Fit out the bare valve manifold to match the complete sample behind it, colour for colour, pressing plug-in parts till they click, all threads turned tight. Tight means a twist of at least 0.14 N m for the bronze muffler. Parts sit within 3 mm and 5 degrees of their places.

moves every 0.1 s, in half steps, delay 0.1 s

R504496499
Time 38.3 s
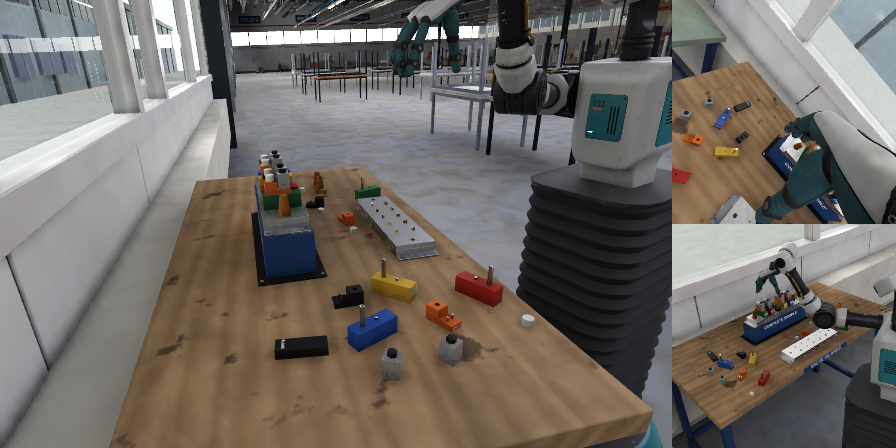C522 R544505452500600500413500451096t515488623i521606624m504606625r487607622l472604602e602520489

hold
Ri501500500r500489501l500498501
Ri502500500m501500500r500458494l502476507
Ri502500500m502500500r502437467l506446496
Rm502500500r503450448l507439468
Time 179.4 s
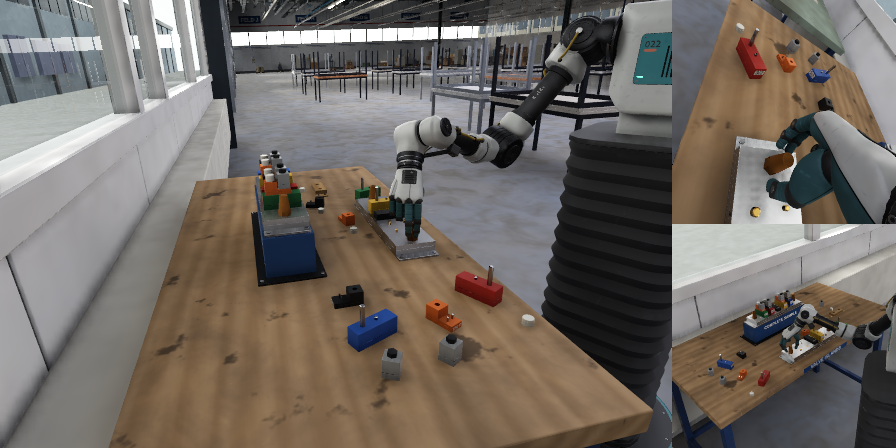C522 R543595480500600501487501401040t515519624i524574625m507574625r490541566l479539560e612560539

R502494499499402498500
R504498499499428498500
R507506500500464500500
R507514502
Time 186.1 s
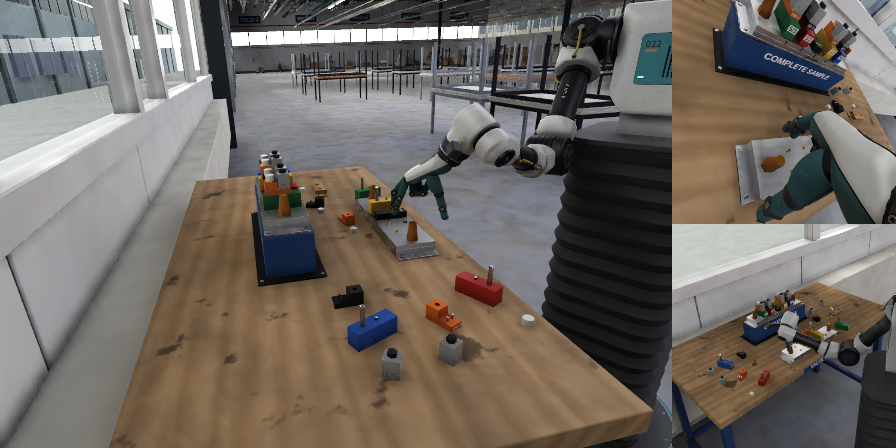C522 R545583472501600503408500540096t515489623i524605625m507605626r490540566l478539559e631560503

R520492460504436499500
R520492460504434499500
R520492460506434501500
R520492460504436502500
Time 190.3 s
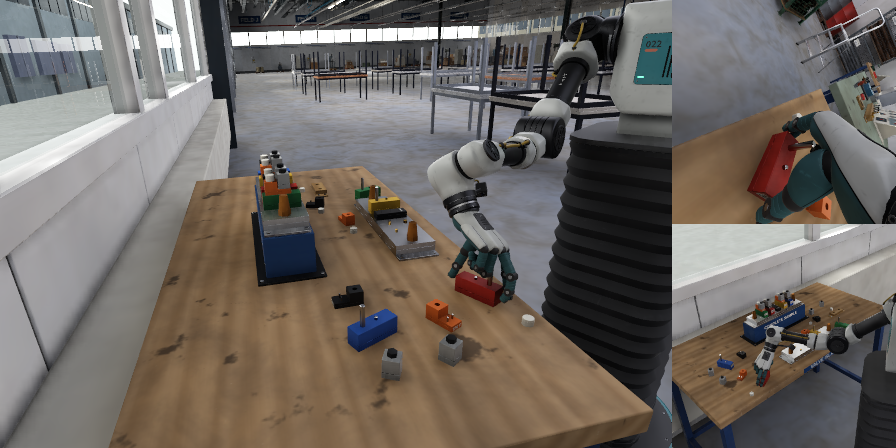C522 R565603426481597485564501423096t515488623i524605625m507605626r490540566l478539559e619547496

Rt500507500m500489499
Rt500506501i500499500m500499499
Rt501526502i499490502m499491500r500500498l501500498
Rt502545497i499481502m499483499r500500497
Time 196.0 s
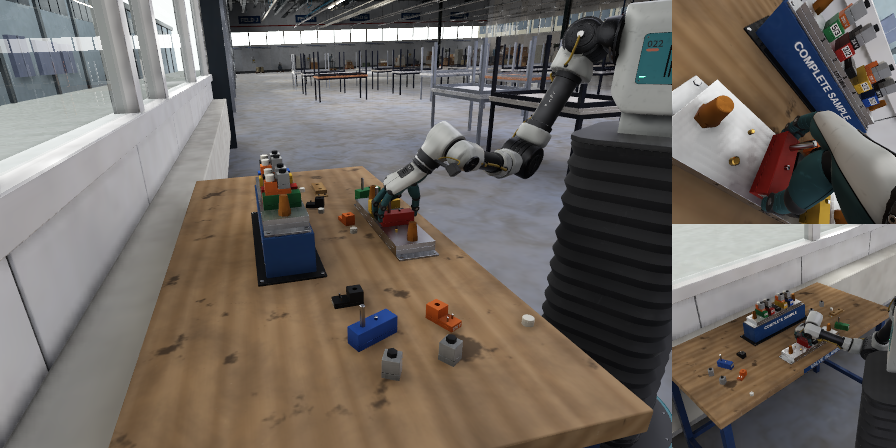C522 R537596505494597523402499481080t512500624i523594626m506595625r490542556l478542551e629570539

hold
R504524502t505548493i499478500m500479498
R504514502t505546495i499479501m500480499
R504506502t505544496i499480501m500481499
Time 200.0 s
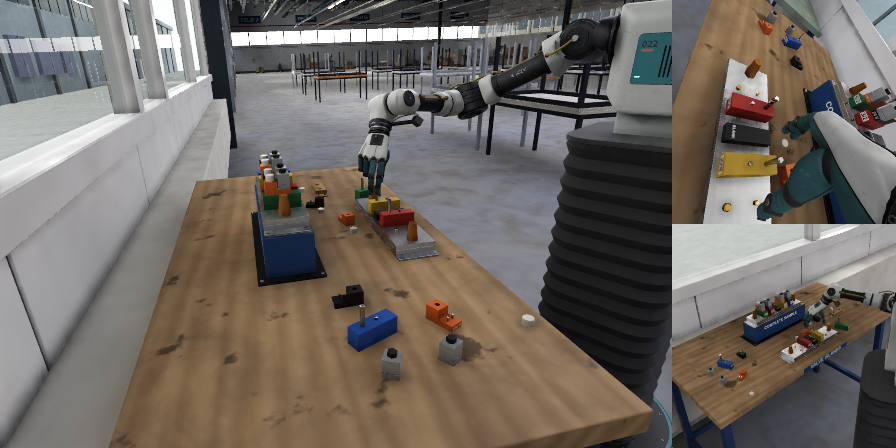C522 R526583532493600501472499404095t515492624i524602625m507602625r490540566l478539559e604535589

B542467473
B544465471
B544465471
B540468473
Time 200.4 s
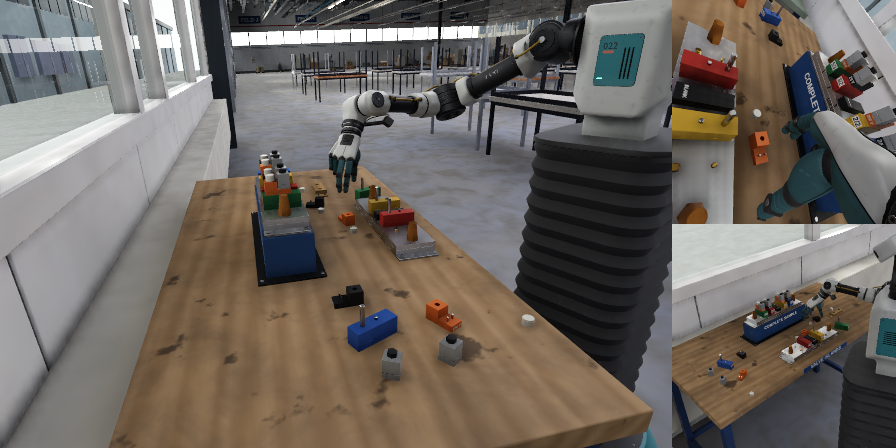C522 R504584544494600502465500406095t515492624i524602625m507602625r490540566l478539559e588535594

B536472476
B528478482
B520485487
B509493494
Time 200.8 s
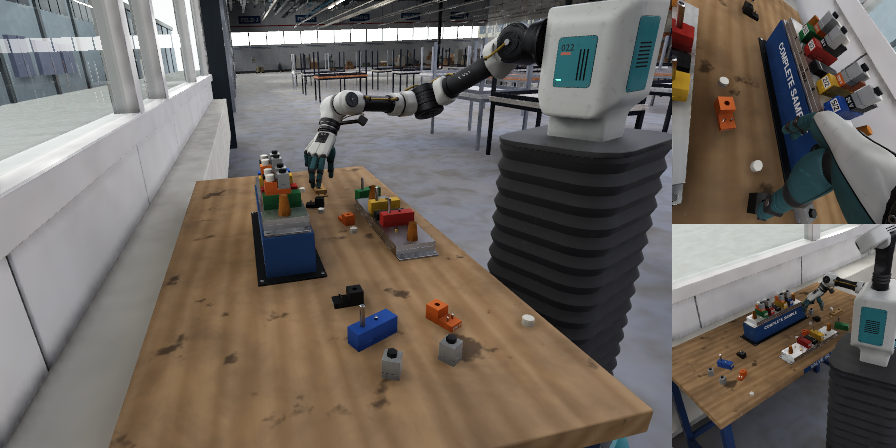C522 R487584556494600502458500409095t515492624i524602625m507602625r490540566l478539559e575534602

hold
hold
hold
hold
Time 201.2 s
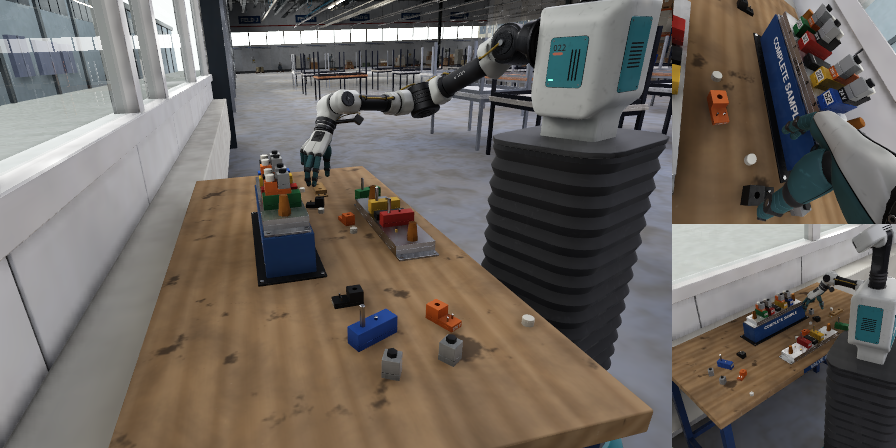C522 R486583558494600502458500409095t515492624i524602625m507602625r490540566l478539559e574534603

hold
hold
hold
hold
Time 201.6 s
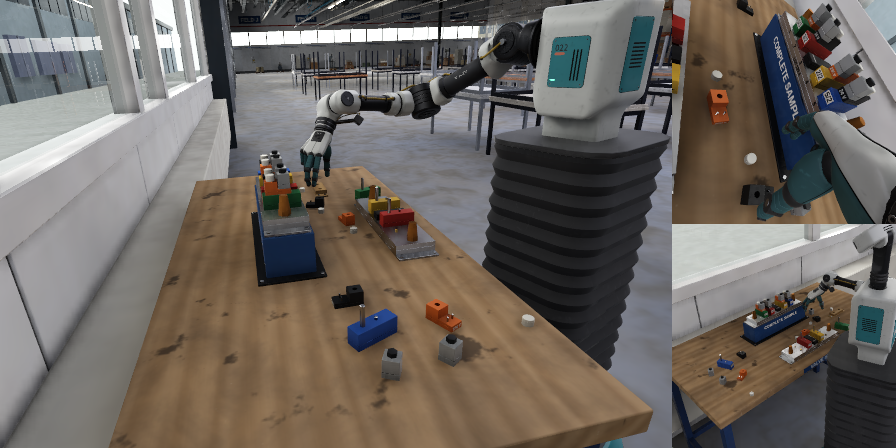C522 R485584558494600502457500410095t515492624i524602625m507602625r490540566l478539559e573535602

hold
R502502506500494500500t500509500i500490500m500490500
R499512513499484498500t500512500i500488500m500488500
R497522522499474496500t500510500i500489500m500488500
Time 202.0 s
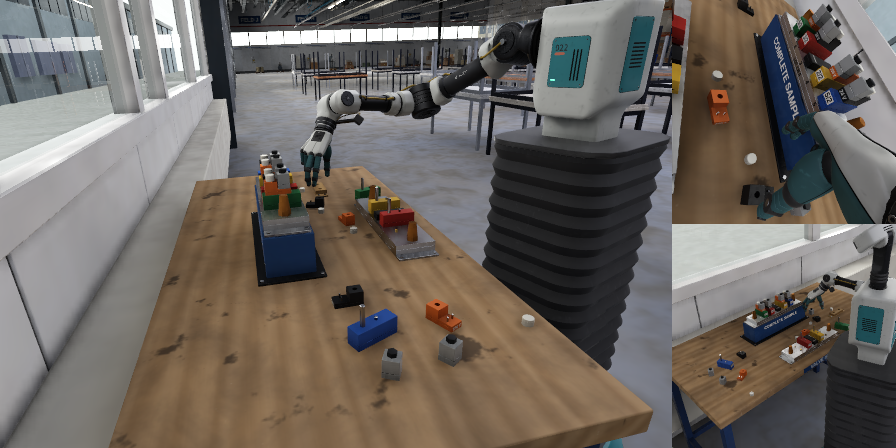C522 R486584558494600502459500409090t515494625i524599626m507600625r490540566l478539559e573535602

R496530528498466494500t500510499i500489499m500488500
R497536532500462493500t500511500i500489500m500488500
R499538528500462493500t500512500i500488500m500488500
R501534519499470496500t500504500i500495500m500495500
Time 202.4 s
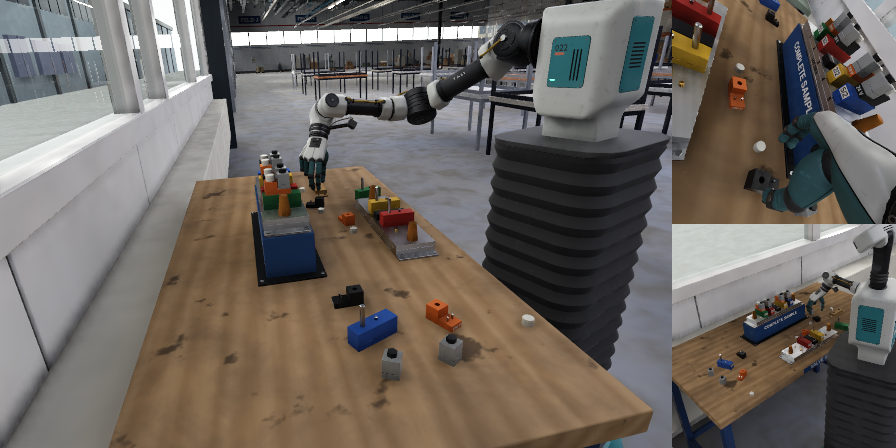C522 R485590564497600500478500402058t515509624i524582625m507583625r490540566l478539559e568538594

R503526508500482497500t500503500i500496500m500496500
R504514505t500503500
R504502502
Rt501507499i500496499m500496499r500500499l501500500
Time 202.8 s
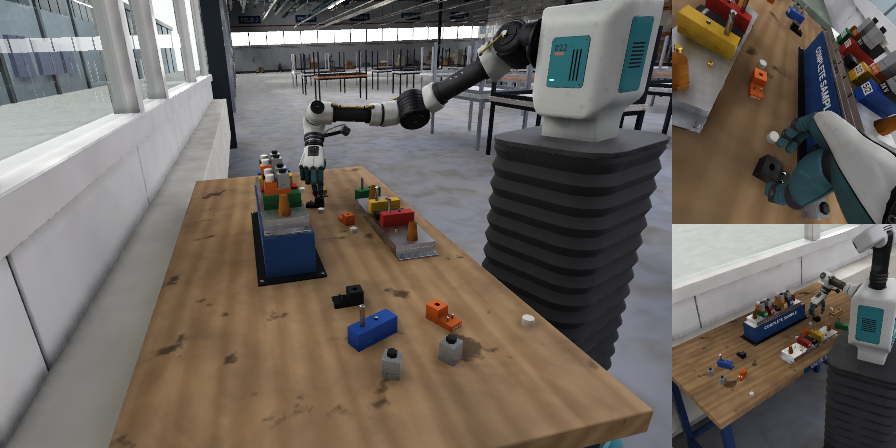C522 R484596567500600500493500400045t515516624i524576625m507576625r490540566l478539559e562539585

Rt500501500i500499500m499500500r500500501
Ri500501500m500501500r500500501
R503504498
R502520499
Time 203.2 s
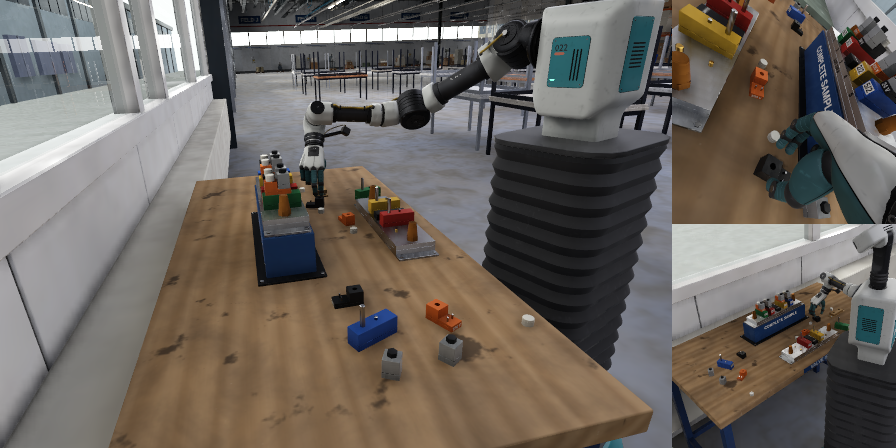C522 R484596567500600500493500400040t515519624i524574625m506575625r490540566l479539559e562539585

R502532499
R502532499
R503522498
hold
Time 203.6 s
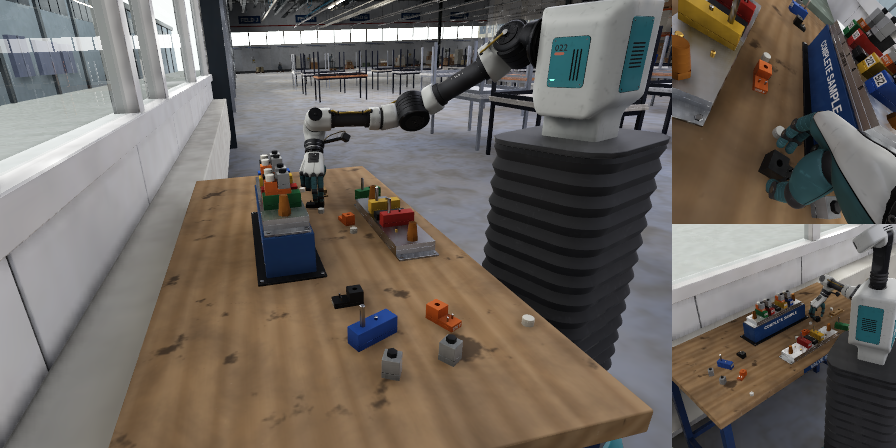C522 R484602567500600500493500400042t515518624i524575625m507575625r490540567l479539559e560540581

hold
hold
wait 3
R506496498
hold
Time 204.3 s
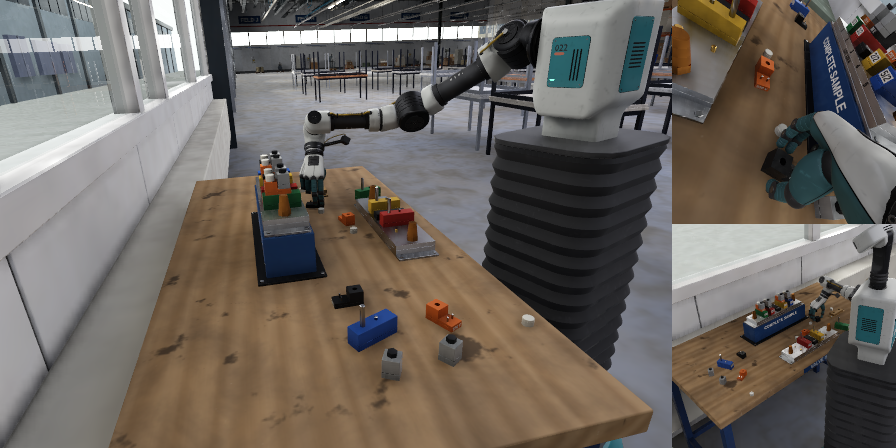C522 R484604567500600500493500400042t515518624i524575625m507575625r490540567l479539559e560540580

hold
hold
Rt500512500i500489500m500489500
R504496499500498500500
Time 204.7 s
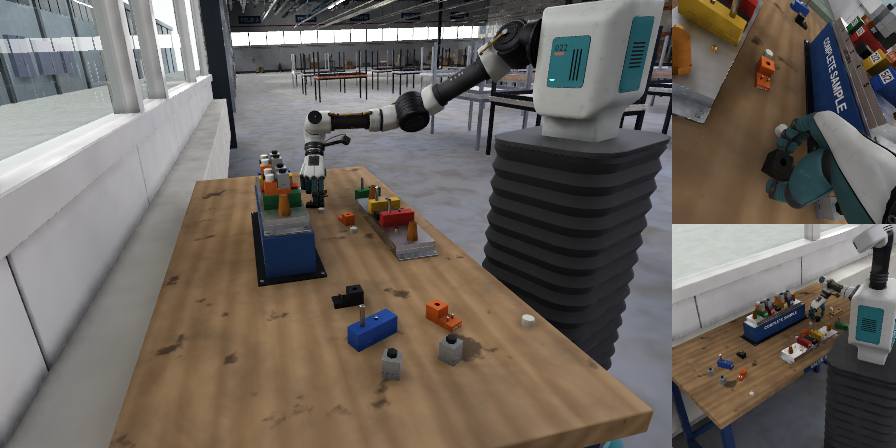C522 R484604567500600500493500400042t515518625i524575625m507575625r490540567l479539559e560540580

Rt500512500i500488500m500488500
Rt500502499i500500499m500500499r500500499
Rt501511496i499497498m499497497r500500497l500500499
Rt502521492i498493497m499493496l500500497
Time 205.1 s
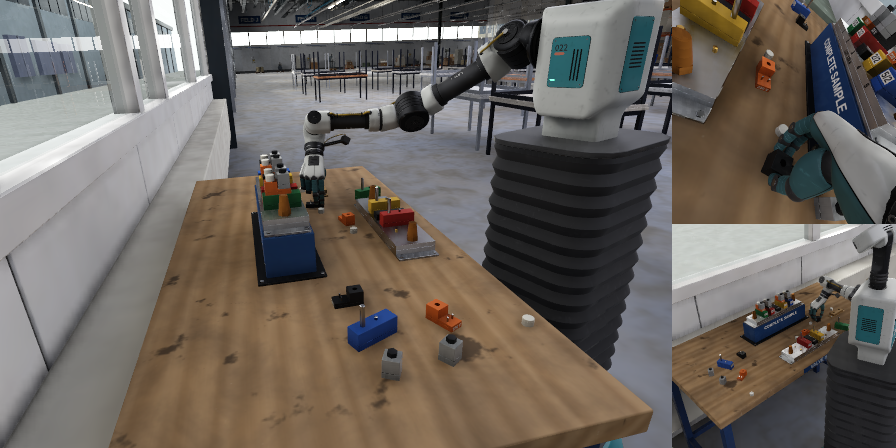C522 R484604567500600500494500400025t515526625i524566625m507567625r490540566l479539559e560540580

Rt503524492i498489497m499490496r500500497
Ri499487497m500488496r500500497l501500497
R503482498501504502500t502521493r500500497
R500466500501508502500r500500497l501501498
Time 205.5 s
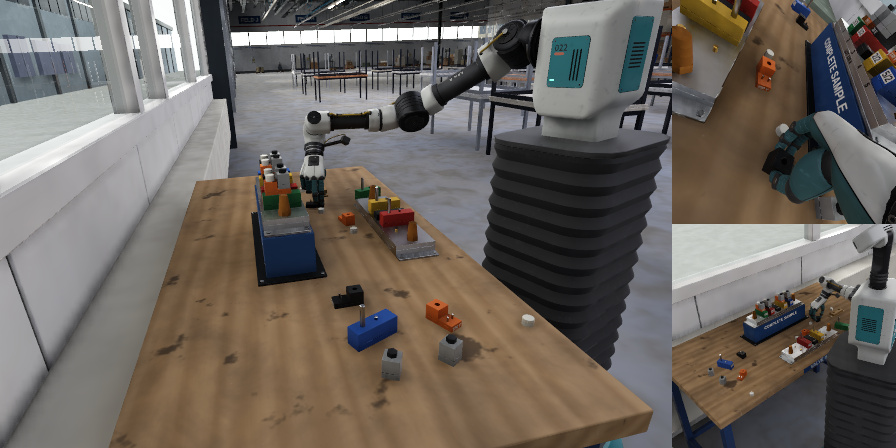C522 R484604567500600500494500400022t515529624i524567625m506567624r490540562l479540556e560540580

R493450508500520500500t502522492r500500497l500500498
R483444515498538501500
R477446517498554501500r500501497l500500498
R476452518500562500500
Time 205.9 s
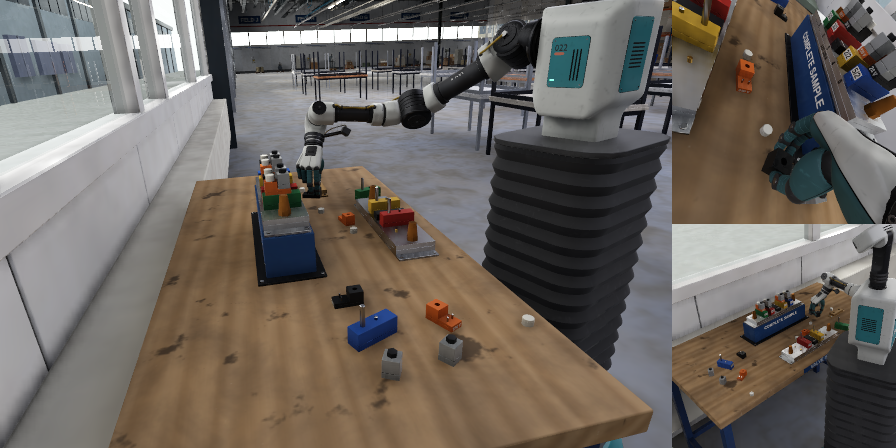C522 R481595569500600500475500403022t515529624i524566625m507567625r490540559l479540553e563539587

R476456518500564500500
R479460518500564500500r500501499l500501499
R480462517500562500500
R485466516500560500500
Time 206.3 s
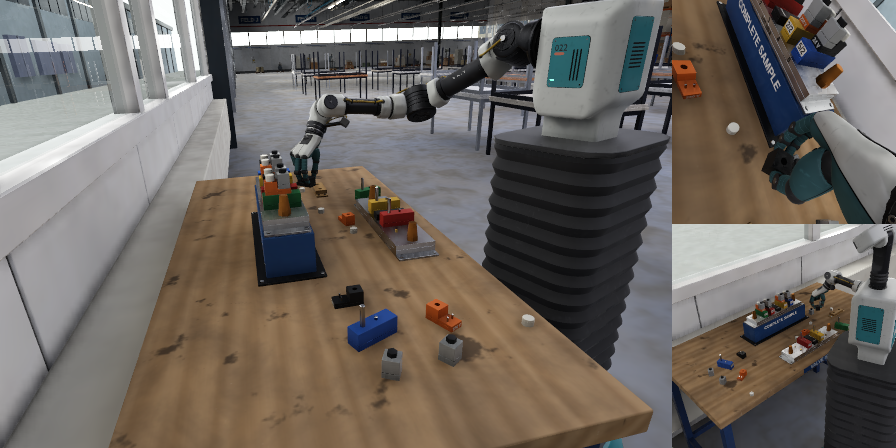C522 R476587573500600501437501423022t515529624i524566625m507567625r490541557l479541552e569536597

R488468514498558501500t502522493r499501499l500501499
R491470512500556503500
R494472512501556502500
R495472514500558500500
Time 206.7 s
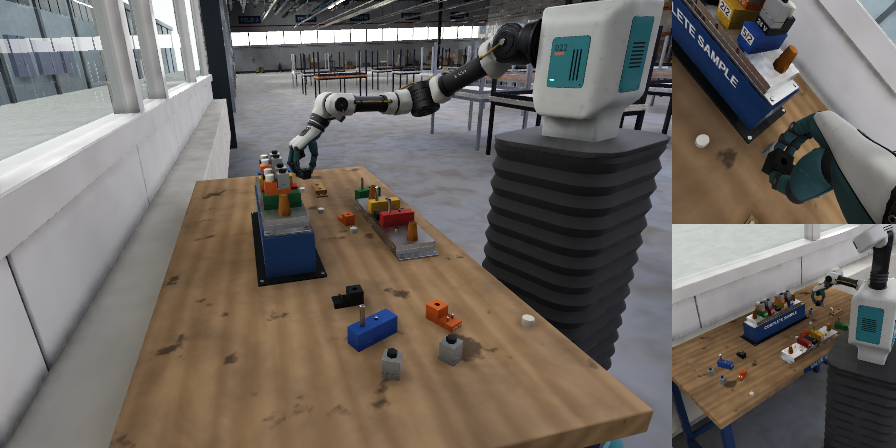C522 R474582576500600500414500449022t515529624i524566625m507566625r490542556l478542551e573533603

R497472512500560500500
R499470513500562500500
R501470512500564500500
R504470512500566500500
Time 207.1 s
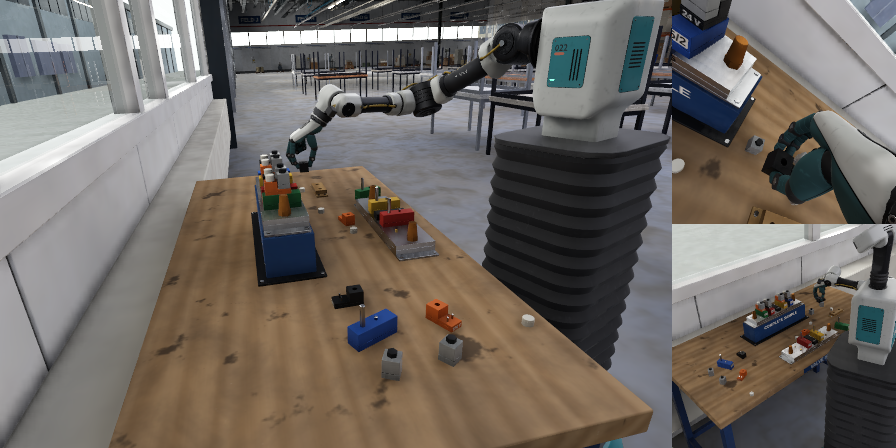C522 R473577579500600500400500492022t515528624i524566625m507566625r490542556l478542551e575533604

R508472511500566500500
R510474510500560500500
R510478507500550500500
R509482506502538499500
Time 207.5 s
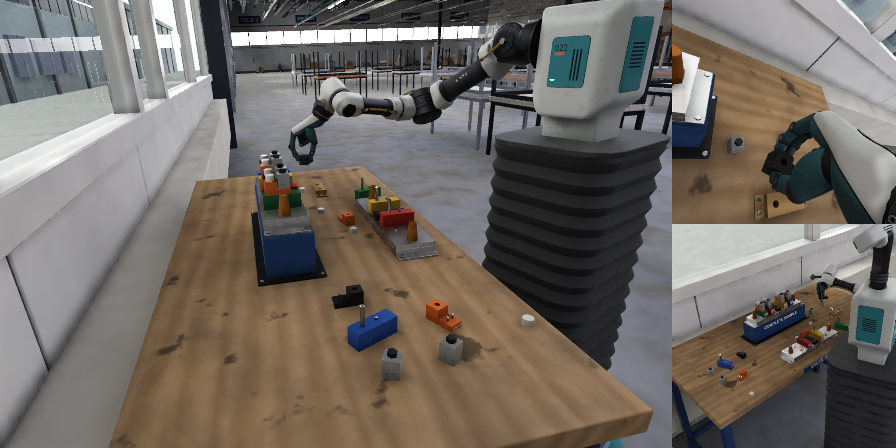C522 R473572581500600500405500530022t515528624i524566625m507566625r490542556l478542551e573538600

R510488503502524499500
R506492501502512499500
hold
hold
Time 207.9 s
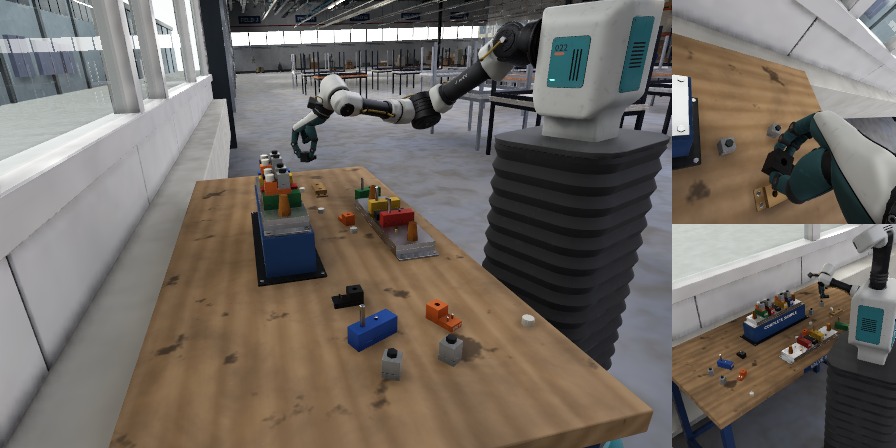C522 R474570582500600500412500548022t515528624i524566625m507566625r490542556l478542551e572541596

hold
hold
R502498499
R500498497
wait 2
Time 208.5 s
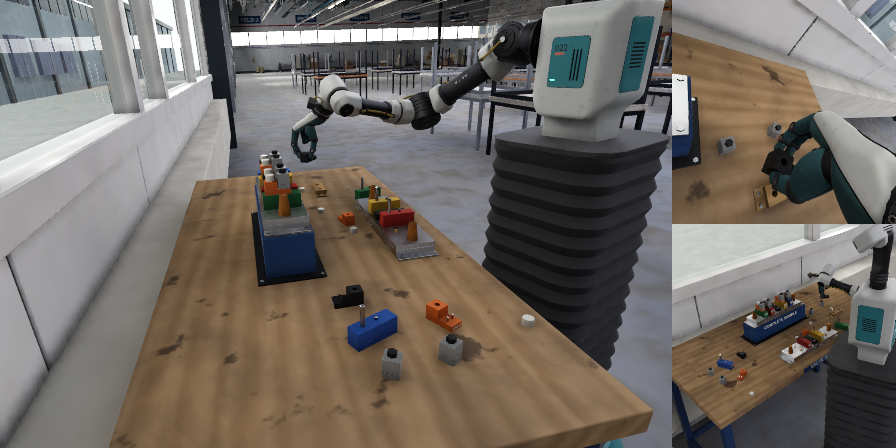C522 R474571582500600500412500548022t515528624i524566625m507566625r490542556l478542551e572542595

hold
B500502500
B501508498
R503496498500500500500 B502516496
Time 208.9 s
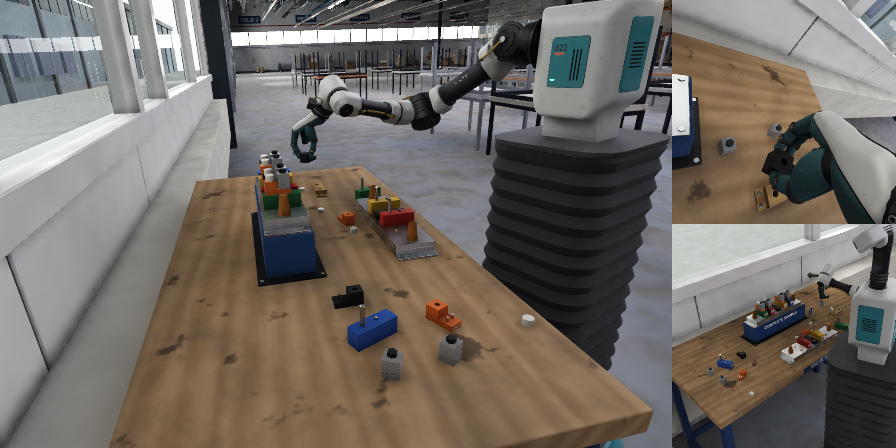C522 R474571582500600500412500548022t515528624i524566625m507566625r490542556l478542551e572542594

B503525495
B503534493
B504541491
B505549490
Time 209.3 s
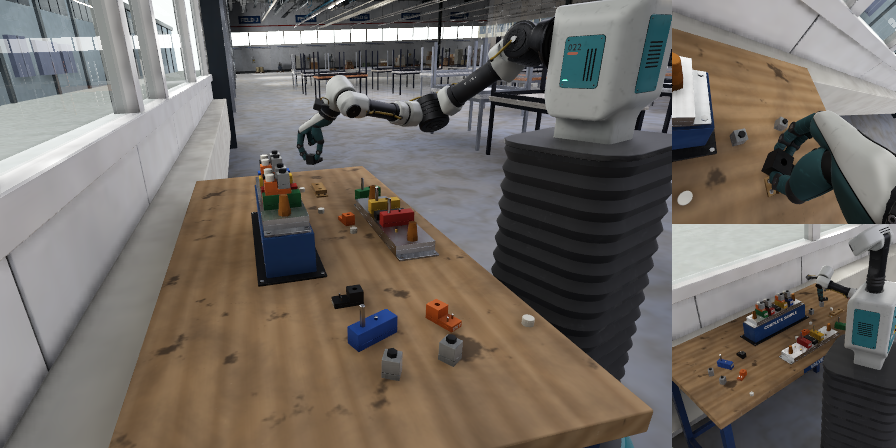C522 R481571574500600500413500550022t515528624i524566625m507566625r490542556l478542551e577542587

B506555489
B507561487
R502494496 B507563486
B507568485
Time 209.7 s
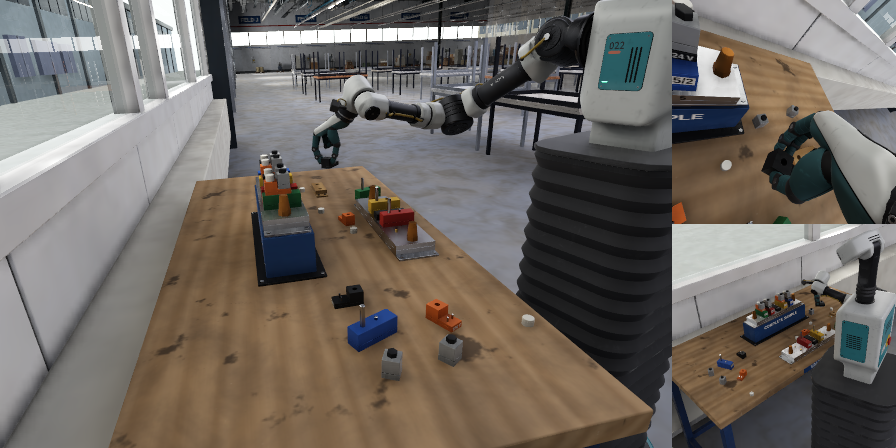C522 R494571558500600500415500553022t515528624i524566625m507566625r490542556l478542551e590542568

B507571485
B508572485
B508572484
B508571484
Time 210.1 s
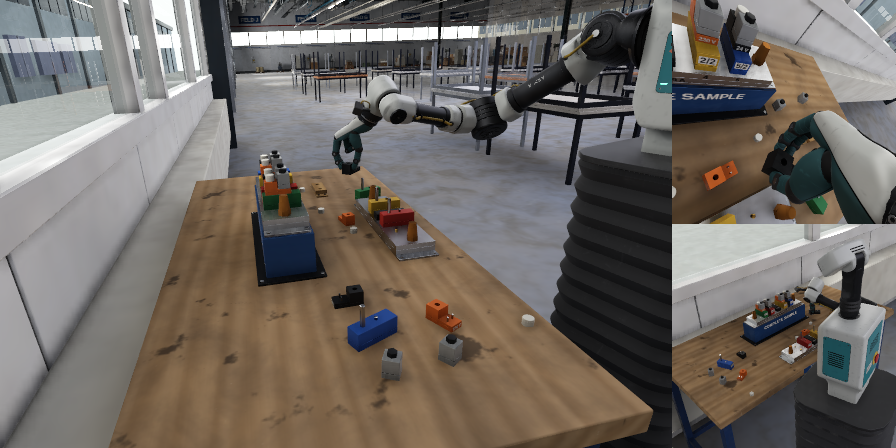C522 R509570538500600500417500556022t515528624i524566625m507566625r490542556l478542551e605542544

B507568486
Rt504523492i498488496r500501500 B507566486
B507560487
B506555488
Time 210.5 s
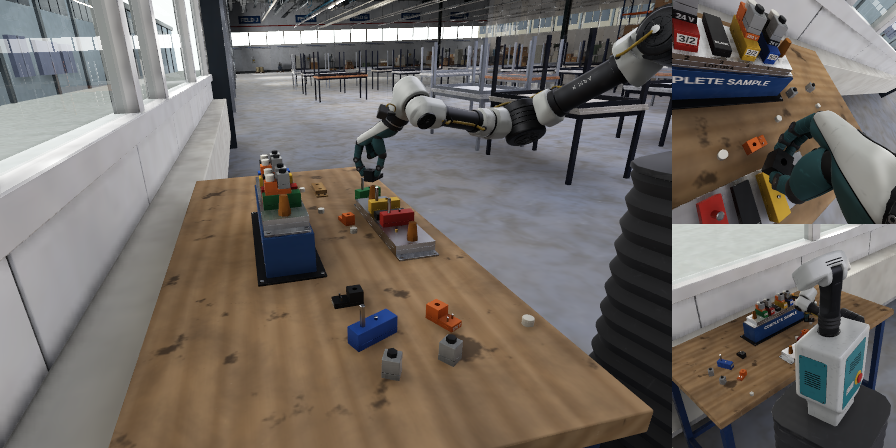C522 R523570518500600500420500560022t515528624i524566625m507566625r490543556l478542551e619542519

B505549490
B504543491
B504535492
B503527494
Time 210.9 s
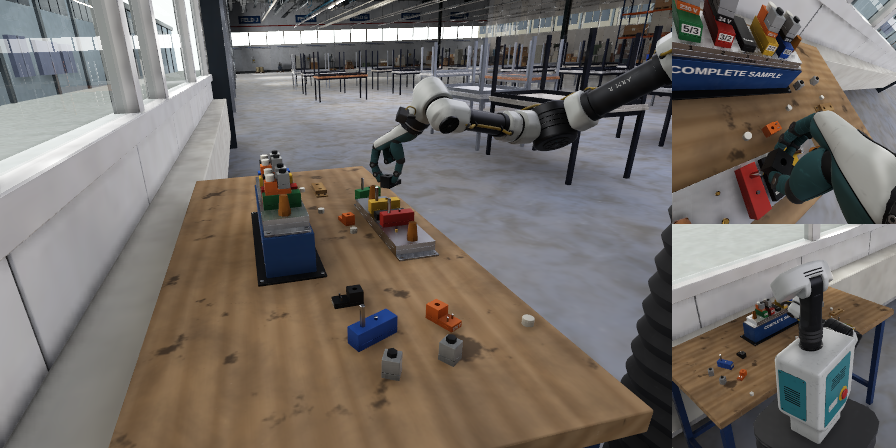C522 R531570503500600500422500562022t516528624i524566625m507566625r490543556l478542551e629542501

Rt502523492m499490496 B502519496
B501509498
hold
hold
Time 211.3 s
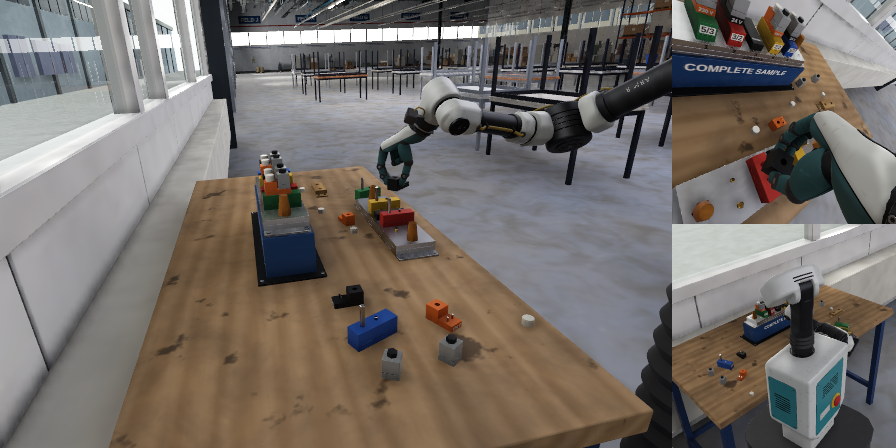C522 R534570498500600500422500563022t516528624i524566625m506566625r490543556l478542551e632542494

hold
hold
hold
hold
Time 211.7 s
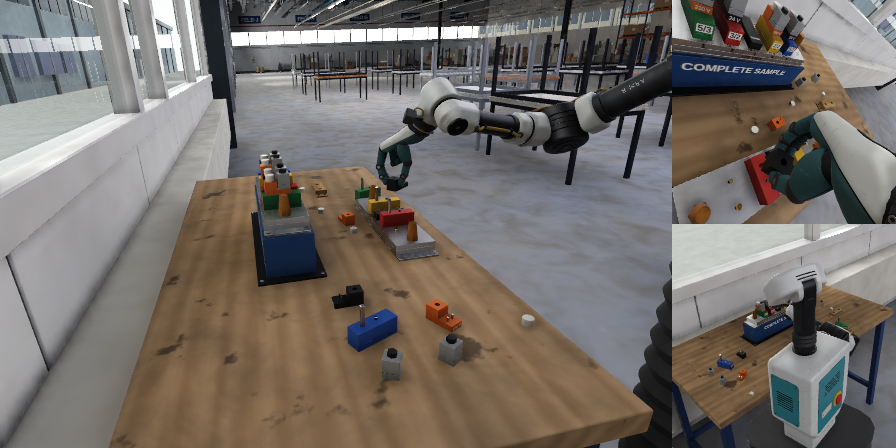C522 R534571499500600500423500563022t516528624i524566625m506566625r490543556l478542551e632542494

hold
Rt501523492
hold
hold
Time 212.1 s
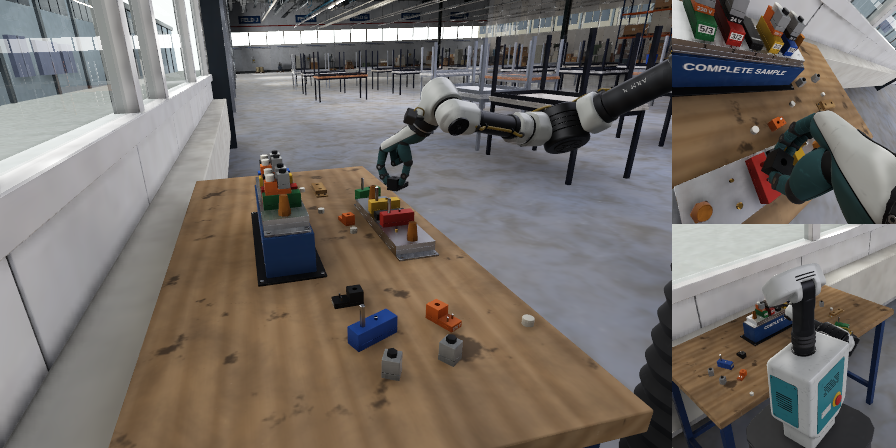C522 R534571499500600500422500563022t515528624i524566625m506566625r490543556l478542551e632542494

R502496499500502500500
R502496499500510500500
R500498503500520500500
R498500507500532500500
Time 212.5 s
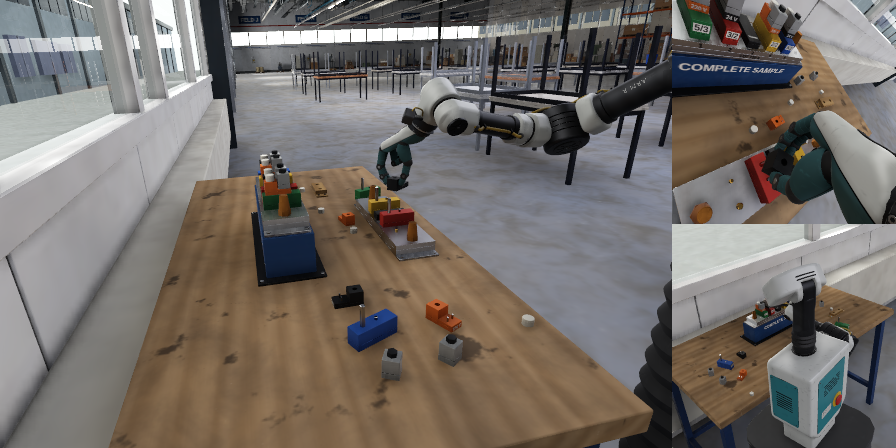C522 R534571499500600500425500567022t514528624i524566625m506566625r490543556l478542551e632542493

R496502508500542500500
R494502509500552500500
R494504512503556500500
R496506511503554500500
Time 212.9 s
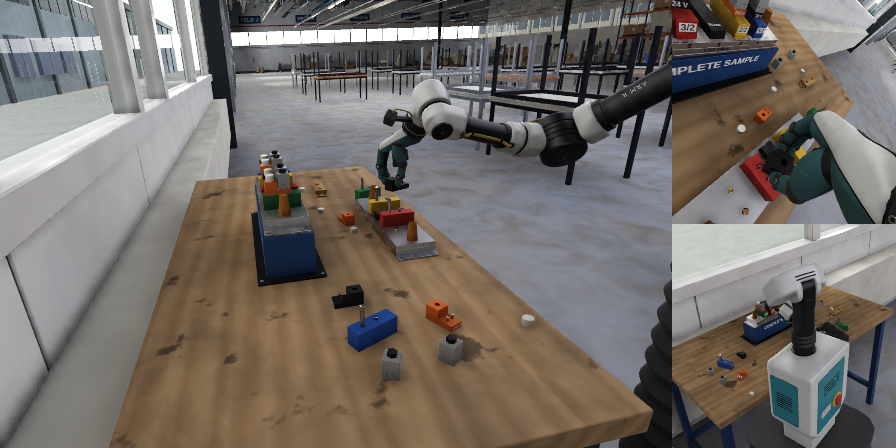C522 R533572502500600499448501586022t514528624i524566625m506566625r490543556l478542551e625546483

R497508510502548499500
R499510506500536500500
R501512504501522502500
R503508500501510502500
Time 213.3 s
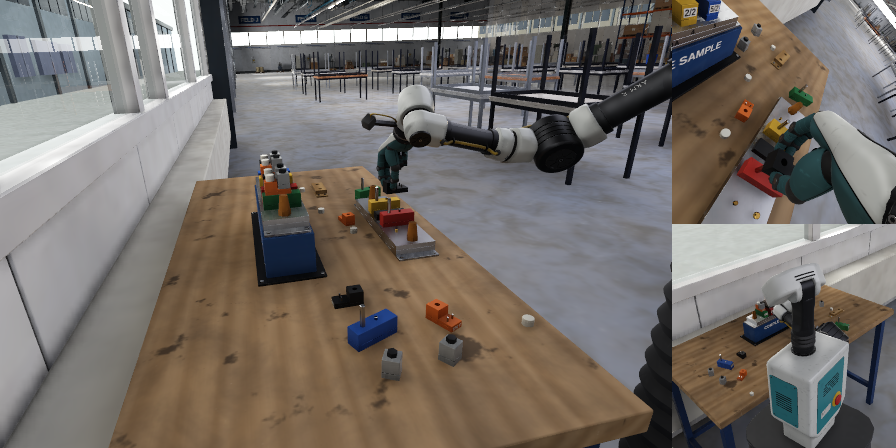C522 R532574503500600500476501597022t514528624i524566625m506566625r490543556l478542551e617546472

hold
hold
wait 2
R502502499502502499500
R500508500503502498500
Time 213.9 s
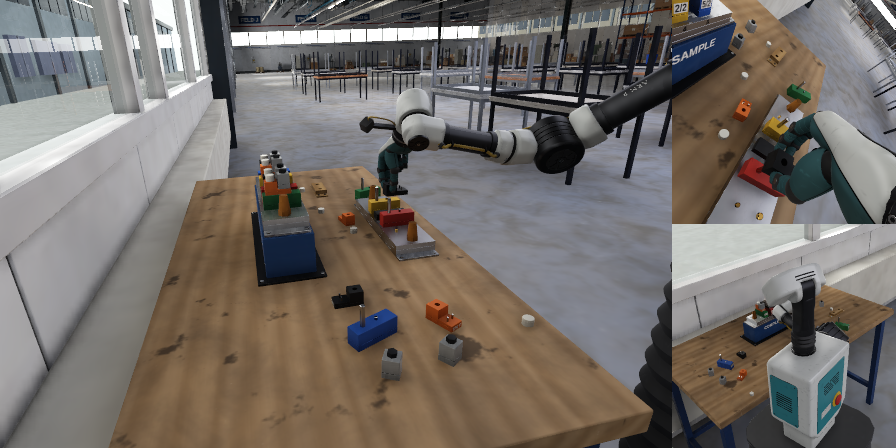C522 R532575504500600500478500598022t514528624i524566625m506566625r490543556l478542551e616546471

R500510500503502498500
R503506500
R504508499
R504512499
